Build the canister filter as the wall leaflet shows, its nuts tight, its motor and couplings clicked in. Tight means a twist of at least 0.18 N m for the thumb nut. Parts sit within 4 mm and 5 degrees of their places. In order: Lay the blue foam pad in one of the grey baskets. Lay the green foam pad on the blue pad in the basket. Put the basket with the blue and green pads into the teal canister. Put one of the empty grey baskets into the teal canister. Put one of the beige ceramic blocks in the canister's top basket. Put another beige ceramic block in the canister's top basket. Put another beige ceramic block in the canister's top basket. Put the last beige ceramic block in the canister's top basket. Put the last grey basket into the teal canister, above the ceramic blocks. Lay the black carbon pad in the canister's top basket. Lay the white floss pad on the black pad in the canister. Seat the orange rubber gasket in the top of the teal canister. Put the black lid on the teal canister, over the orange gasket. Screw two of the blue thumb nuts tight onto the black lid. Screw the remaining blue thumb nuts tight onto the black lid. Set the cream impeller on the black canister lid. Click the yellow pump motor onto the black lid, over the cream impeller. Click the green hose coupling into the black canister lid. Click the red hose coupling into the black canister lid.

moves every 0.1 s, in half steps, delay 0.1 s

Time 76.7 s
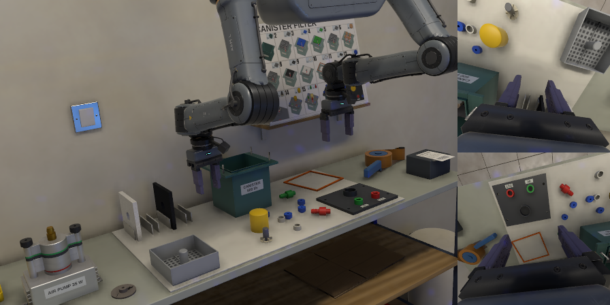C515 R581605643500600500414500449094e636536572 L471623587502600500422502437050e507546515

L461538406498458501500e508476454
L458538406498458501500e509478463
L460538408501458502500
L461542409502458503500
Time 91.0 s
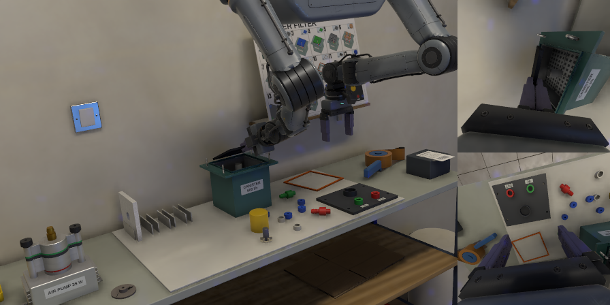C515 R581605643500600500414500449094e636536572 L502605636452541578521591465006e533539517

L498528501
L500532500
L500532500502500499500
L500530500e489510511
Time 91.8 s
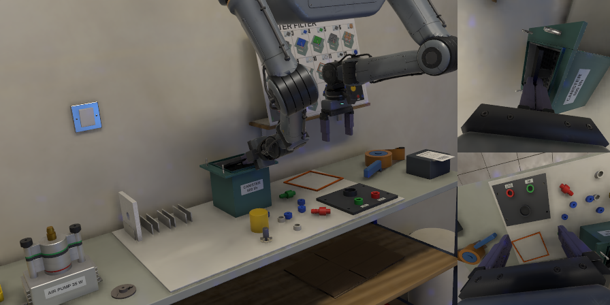C515 R581605643500600500414500449094e636536572 L502616636452540578522591466006e531542521

hold
hold
hold
hold
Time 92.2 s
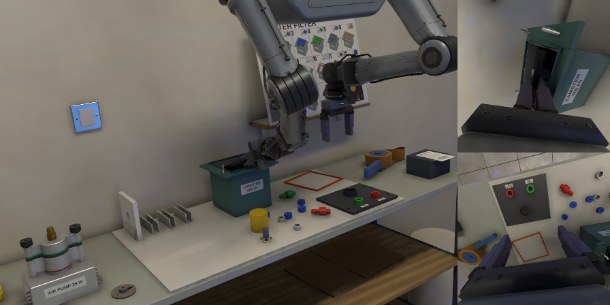C515 R581605643500600500414500449094e636536572 L502616636452540578521591466014e531542521

hold
L513494480
L521488459498502501500
L510488444491504502500
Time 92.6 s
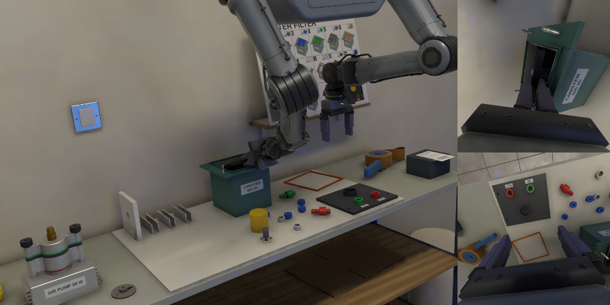C515 R581605643500600500414500449094e636536572 L504615634452541578521591466014e532540517

L484490447484506505528
L451490449473514508500
L424492450464520510500
L408496455462524509500
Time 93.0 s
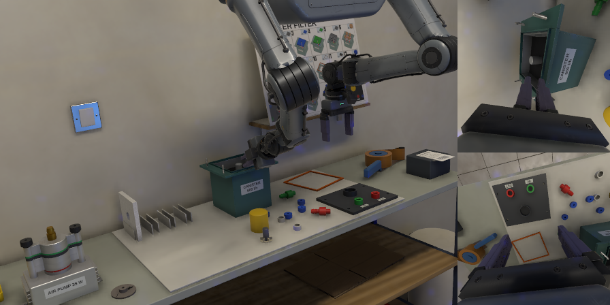C515 R582605643500600500414500449094e636536572 L500613623456549575516587453020e528537508

L402500461459526509500e404498460
L398504472459530509500e392502474
L396512479460534510500e389504487
L395516485460536510500e384504500
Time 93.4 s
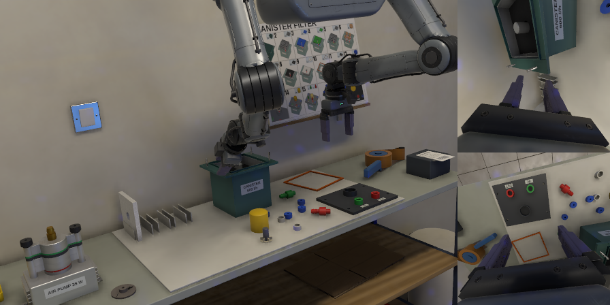C515 R581605643500600500414500449094e636536572 L475613614467570564494566425042e501536498

L397518488460536510500e384500513
L396520492460538510500e387498526
L394522493459540509500e392500540
L393518491460542508500e402500553
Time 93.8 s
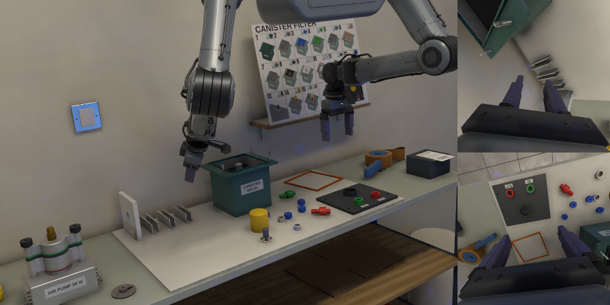C515 R581605643500600500414500449094e636536572 L452617611477585548466539415042e476536504

L394516490461542505500e409500565
L397514488460544500500
L397510488460546498500
L397506488460548493500
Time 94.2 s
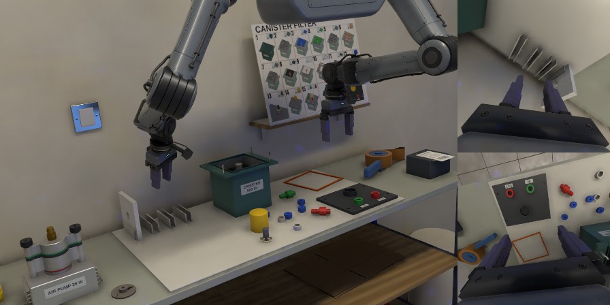C515 R581605643500600500414500449094e636536572 L428621609486595526437512423042e457536520

L402502487460546488500
L421500490467536487500
L447504493477526490500
L476506495488514494500
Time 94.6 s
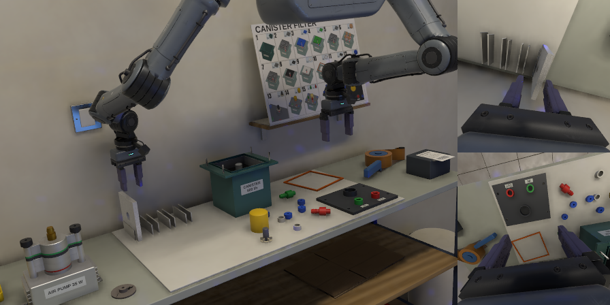C515 R581605643500600500414500449094e636536572 L408621606498600503417500444042e443531542

hold
hold
L503502500500500500500
L501504502
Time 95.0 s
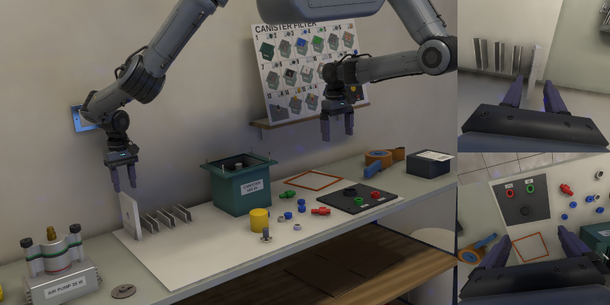C515 R581605643500600500414500449094e636536572 L406621606500600500415500448042e442531544

L501516502
L503528500
L502538499
L500538500
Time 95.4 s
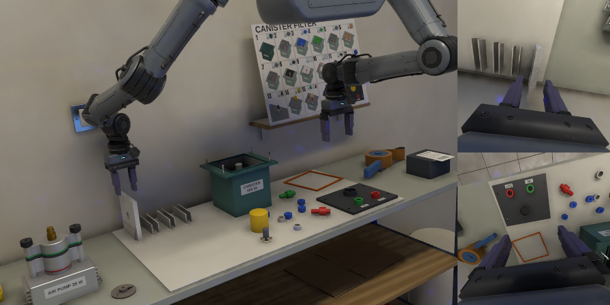C515 R581605643500600500414500449094e636536572 L406625606500600500415500448042e443531545

L500522500
L500506500
hold
L500500500500500500466
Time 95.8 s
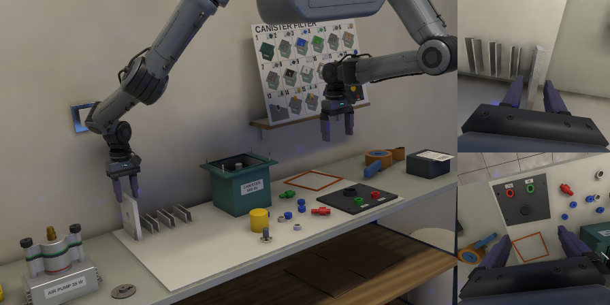C515 R581605643500600500414500449094e636536572 L406630606500600500415500448042e443532547

L500500500
hold
hold
hold
hold
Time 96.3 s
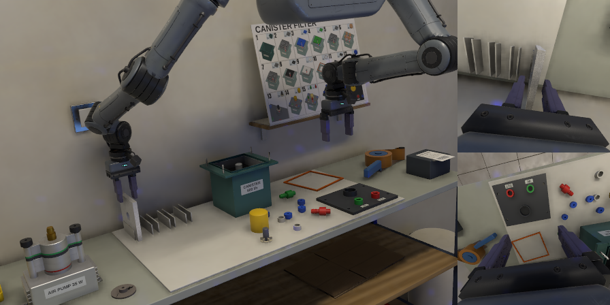C515 R581605643500600500414500449094e636536572 L406630606500600500415500448029e443532547

hold
L500500500500500500497
hold
hold
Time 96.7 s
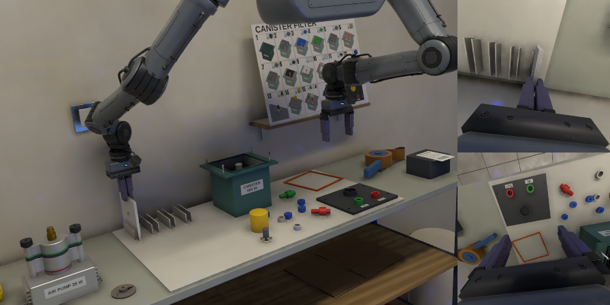C515 R581605643500600500414500449094e636536572 L406630606500600500415500448007e443532547

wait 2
L500476500
L503450500
L508436501505494504500
L524440505512486506500
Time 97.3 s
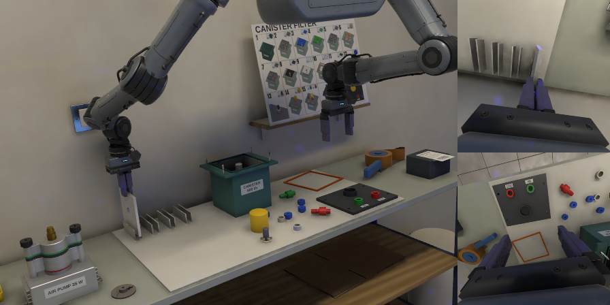C515 R581605643500600500414500449094e636536572 L407623606499600501415500447007e443531542

L549456508524476509500
L569468515534466512500
L585474516540458510500
L589470518544456509500
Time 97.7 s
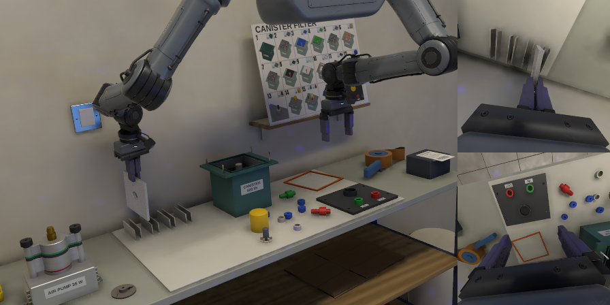C515 R581605643500600500414500449094e636536572 L416614608491598516425504434007e449533527

L589462515546456505500
L591458514547456499500
L593454512546456495500
L596450510547456492500e604492435
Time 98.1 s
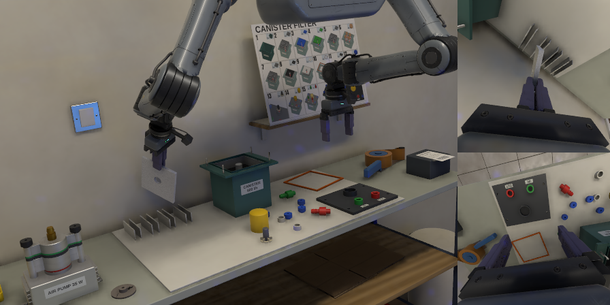C515 R581605643500600500414500449094e636536572 L436606611478588543451528418007e468534505

L597450511548458491500
L597454511548460491500
L599462517544464489500
L601472523541468488500
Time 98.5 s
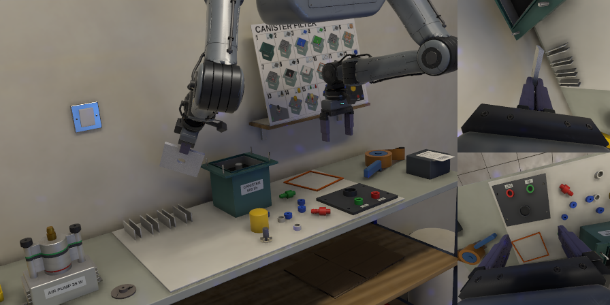C515 R581605643500600500414500449094e636536572 L457595614467571562480560422007e494533494

L598484533540470490500
L597496541537474489500
L594508551533478487500
L590522555529482485500
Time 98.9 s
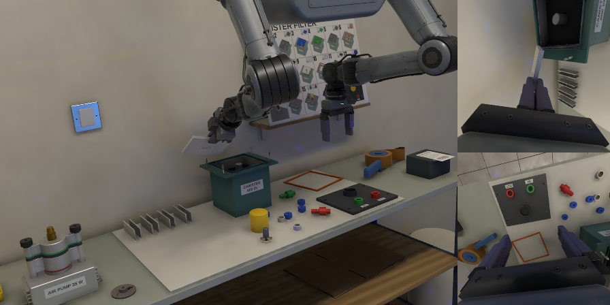C515 R581605643500600500414500449094e636536572 L482591622456552574505583444007e525533501

L585534558527486487500
L574542554523488487500
L552544541516490491500
L528540524510494493500
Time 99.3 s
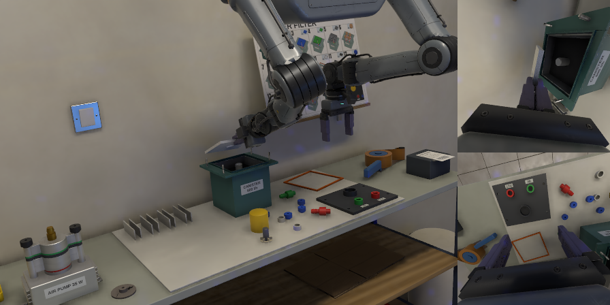C515 R581605643500600500414500449094e636536572 L498598633453543577518590461007e534536511

L512524509
L504508502
Le492504499
hold
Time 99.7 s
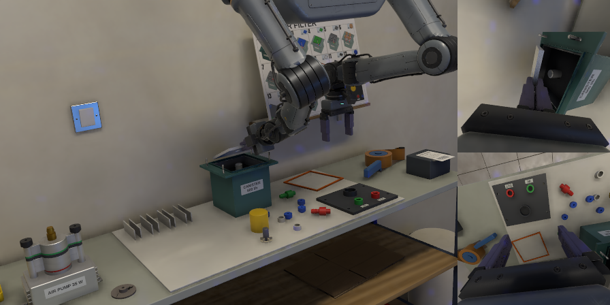C515 R581605643500600500414500449094e636536572 L502603636452541578522591465007e536537517

L499500498
hold
hold
L500506500
